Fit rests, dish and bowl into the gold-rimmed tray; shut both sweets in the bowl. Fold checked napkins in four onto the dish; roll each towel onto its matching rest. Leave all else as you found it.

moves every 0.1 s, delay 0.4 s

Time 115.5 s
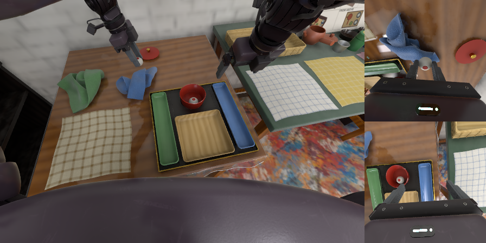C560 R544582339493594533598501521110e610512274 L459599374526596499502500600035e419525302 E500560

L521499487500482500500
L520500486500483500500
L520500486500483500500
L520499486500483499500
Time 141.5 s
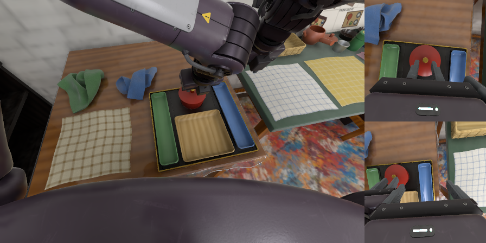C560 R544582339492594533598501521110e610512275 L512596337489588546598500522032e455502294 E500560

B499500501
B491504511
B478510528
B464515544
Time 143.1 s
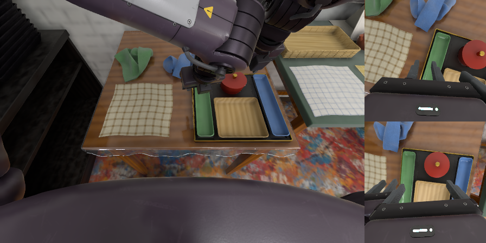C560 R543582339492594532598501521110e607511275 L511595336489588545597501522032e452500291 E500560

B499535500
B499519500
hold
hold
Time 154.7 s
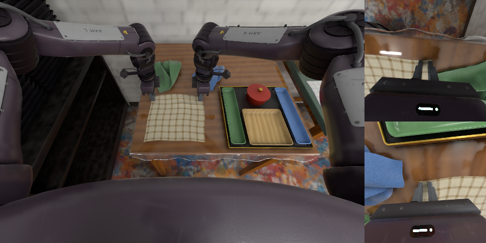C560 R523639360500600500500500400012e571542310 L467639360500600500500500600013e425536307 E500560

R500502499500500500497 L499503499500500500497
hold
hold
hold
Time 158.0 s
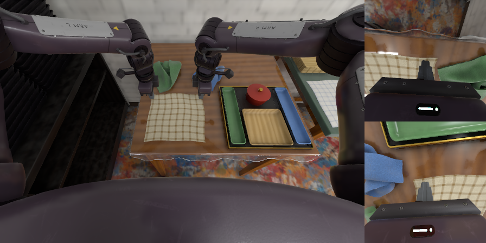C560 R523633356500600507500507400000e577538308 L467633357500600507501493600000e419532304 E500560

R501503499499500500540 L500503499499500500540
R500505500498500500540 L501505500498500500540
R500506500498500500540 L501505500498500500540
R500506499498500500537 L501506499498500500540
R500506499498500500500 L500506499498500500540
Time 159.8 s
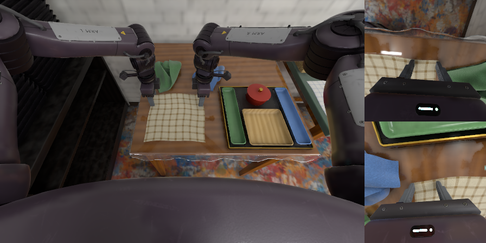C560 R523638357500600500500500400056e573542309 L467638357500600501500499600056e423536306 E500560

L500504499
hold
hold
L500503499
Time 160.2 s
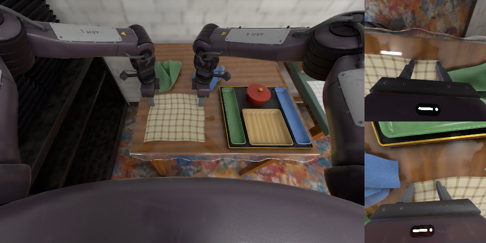C560 R523639357500600500500500400056e573542310 L467639358500600501500499600056e423536306 E500560

hold
hold
hold
R500502499
hold
hold
R501502499500500500495 L500503499500500500495
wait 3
R500503499500500500495
R500503499500500500495 L499503499500500501495
R501502499500500500495
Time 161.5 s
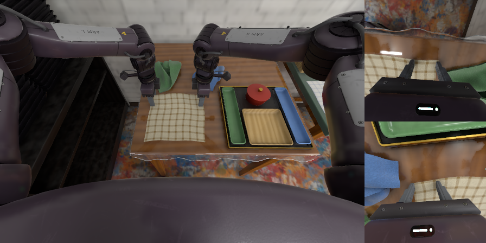C560 R523639357500600500500500400056e573542310 L467639358500600500500500600056e423536307 E500560

R501502499500500500495 L500503499500500500495
R501503498500500500495
R500502498500500500495 L500503498500500500495
R500502499500500500495
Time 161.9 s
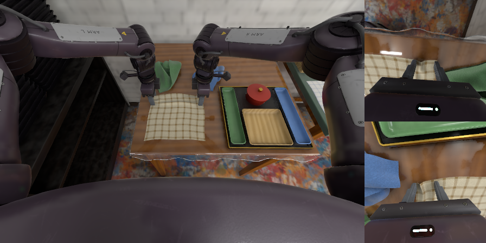C560 R523639357500600500499500400047e573542310 L467639358500600500500500600046e424536307 E500560

R500503499500500500495 L500503498500500500495
R501503499500500500495
R501502498500500500495 L499503499500500500495
R501502498500500500495
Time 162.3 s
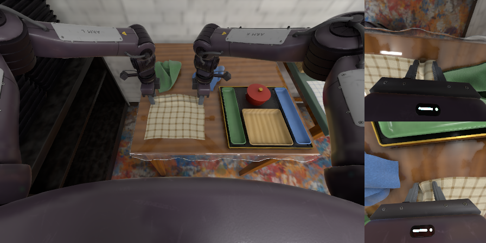C560 R523639357500600500499500400034e573542310 L467639358500600500500500600037e423536307 E500560

R501503499500500500495 L500503499500500501495
R500503499500500500495
R500502499500500499495 L500503498500500500495
R500502499500500500495
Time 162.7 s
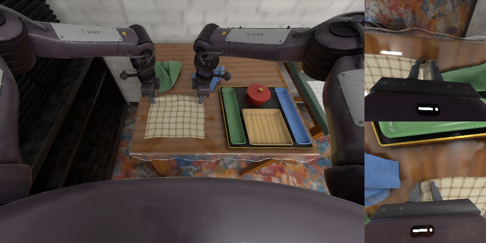C560 R523639357500600500499500400027e573542310 L467639358500600500500500600027e423536307 E500560

R501503499500500500495 L499503499500500500495
R501503499500500500495
R501503498500500500496 L500502499500500500496
R501503498500500500497
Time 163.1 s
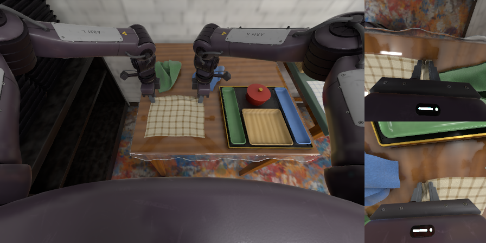C560 R523639357500600500499500400017e573542310 L467639358500600500500500600018e423536307 E500560

L500503498500500500497
R501502499500500500497
L499503499500500501497
R500503499
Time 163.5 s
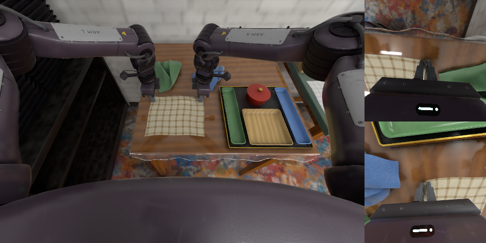C560 R523639357500600500499500400007e573542310 L467639358500600500500500600008e423536307 E500560

hold
L499502499500500500505
R501503499500500500505
L500503499
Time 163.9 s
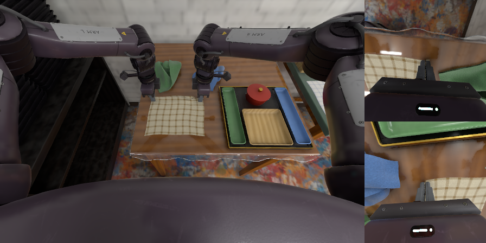C560 R523639357500600500499500400002e574542310 L468639358500600500500500600002e423536307 E500560

hold
R501502499
hold
R500503499
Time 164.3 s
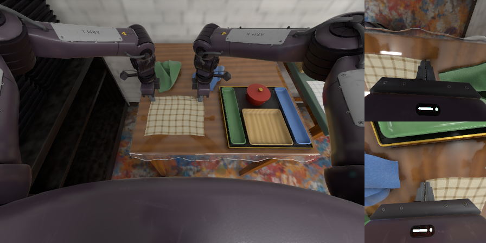C560 R523639357499600500499500400002e574542310 L467639358500600500500500600002e423536307 E500560

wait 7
R501502499
hold
hold
hold
R500499498 L499498498
R500494497 L499494497
R501488495502500500500 L500488495502500500500
R501484493504500500500 L500484492504500500500
R500484490507500500500 L501484489506500500500
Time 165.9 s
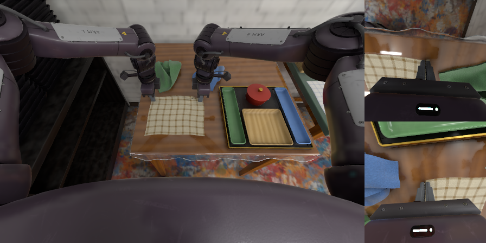C560 R523639357499600500499500400003e574542310 L467638358500600500500500600002e423536307 E500560

R500486489508500500500 L500486489508500500500
R500488489509500500500 L500488489509500500500
R500489488509500500500 L500489488509500500500
R500490487509500500500 L500490487509500500500
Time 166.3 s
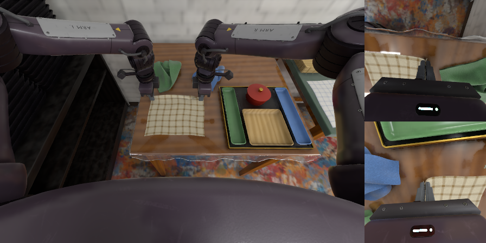C560 R523634355500600504499504400003e577540308 L467633355500600505500495600002e420533304 E500560

R500491486509500500500 L501491486510500500500
R500493485510500499500 L500493485510500500500
R500494485510500499500 L500494485510500500500
R500495484510499500500 L500495485510501500500e492496493
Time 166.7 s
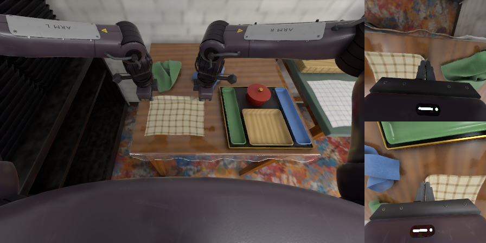C560 R523628350500598518499518402003e584536305 L467628350500598518500482598002e412530300 E500560

R500496484510500500500e505496497 L500497484510501500500e494496494
R500498485510500500500e500496499 L500498484510500500500
R500500485510500500500 L500500484510500500500
R500503484510500500500 L500502485510500500500
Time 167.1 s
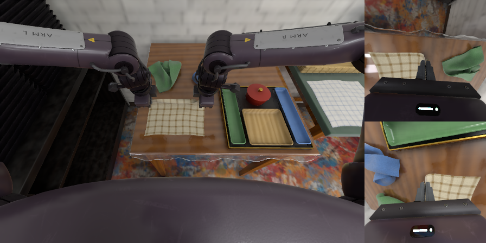C560 R523626344500595533499533405003e589534303 L467625344500594533500467594002e406528296 E500560

R500504484510500500500 L500504485510500500500
R500505485510500500500 L500505485510500500500
R500505486509500499500 L500506486509500500500
R501504489507500499500 L501504489507500500500
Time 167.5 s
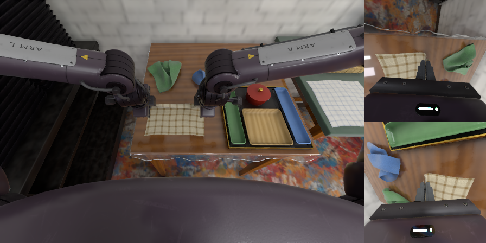C560 R523625338500588547499547412003e590533302 L467625338500588547501453588002e404527294 E500560

R500503492505500500500 L501503492505500500500e501509504
L501501495e499508502
R500500498501500500500
hold
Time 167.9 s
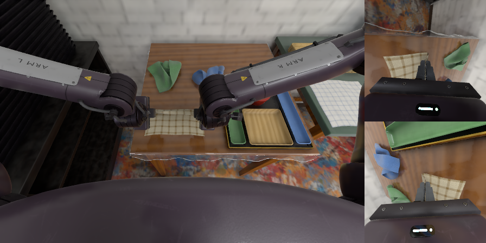C560 R523628331500580560500560420003e585535305 L467628332500580560500440580002e405530296 E500560

hold
hold
hold
L500500500
hold
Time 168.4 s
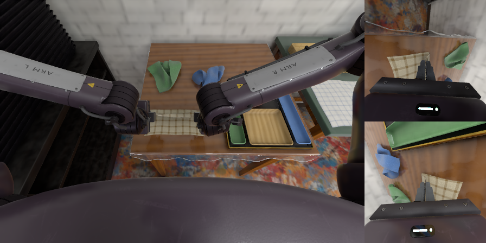C560 R523628330500579561500561421003e584536306 L467628331500579561500439579002e405532297 E500560

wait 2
R500501498501500500500 L500500498501500500500
R500503497502500500500 L500502497502500500500
R500504496503500500500e491499503 L500504496503500500500
R500505496504500500500e486497504 L500505496504500500500e501512504
R499505496505500500500e483498505 L500505495504500500500e499516503
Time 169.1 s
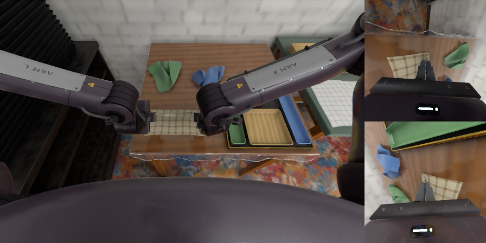C560 R523628330500579561500561421003e584536306 L467628331500579561500439579002e405532297 E500560

R499505496504500500500e483499504 L499505496504500500500e498515503
R500503497503500500500 L500503497504500500500e500510502
R500502497502500500500 L500502497
hold
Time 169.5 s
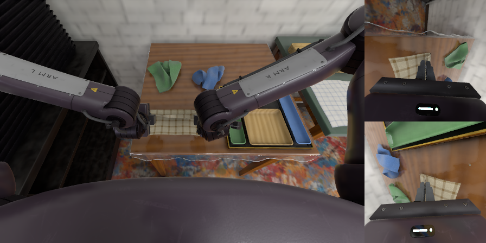C560 R523630329500576565500565424003e580535307 L467630330500576565500435576002e405535298 E500560

hold
hold
R501500499501500500537 L501499499500500500538
hold
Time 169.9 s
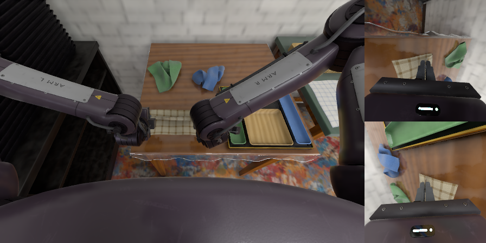C560 R523632328500573568500568427003e574535308 L467632329500573568500432573002e405539298 E500560

R500499499500500500500
hold
hold
hold
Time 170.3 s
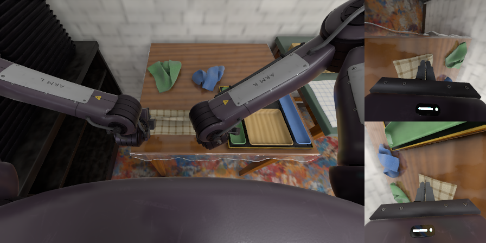C560 R523632328500573569500569427003e574536309 L467632328501573568500432573002e405539298 E500560

hold
hold
hold
hold
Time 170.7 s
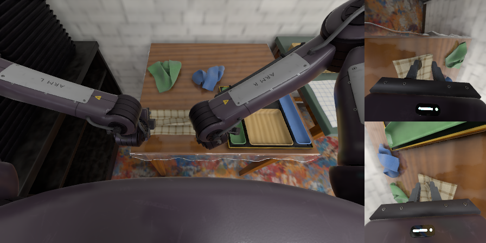C560 R523632328500573568500568427031e574536308 L467632329501573568500432573040e405539298 E500560

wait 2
R500495495498500500500e497489498 L500495495498500501500
R500489491495500500500e499476494 L501489492496500501500
R500483488492500500500e509476491 L501482488493500500500
R501479486490500500500e520480489 L500479487490500500500
R501477489487500500500 L501477489487500500500
R500477493485500500500 L501476492485499500500
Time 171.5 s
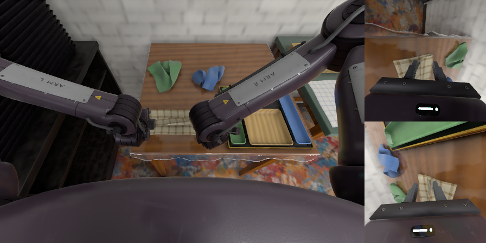C560 R523631327500574568500568426040e573534308 L467631328500574567500433574040e405539298 E500560

R500477496484500500500 L500476496484499500500e492479485
R500477498484500500500 L500477499483500501500e496477487
R500482499486500500500e513491489 L501482499486500500500e498484491
R500488499490500500500e506490492 L501488499491500500500
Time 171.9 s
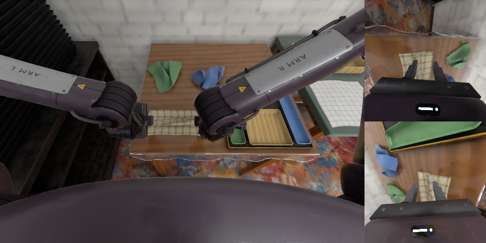C560 R523623323500583556500556417040e580524304 L467623323500583556501444583040e402532295 E500560

R500493499 L500494499495500500500
hold
L500499499
hold
